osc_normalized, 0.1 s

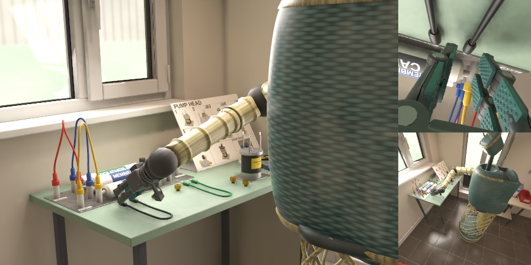R 759 -148 826, 79 -20 -58, 25 97 0, 31. Base. Camera -200 1024 1316, 49 -85 -19, -87 -50 -2

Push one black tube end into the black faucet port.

[0.016, -0.004, -0.025, 0.000, 0.000, 0.000, 0.45, 0.000, 0.000, 0.000]
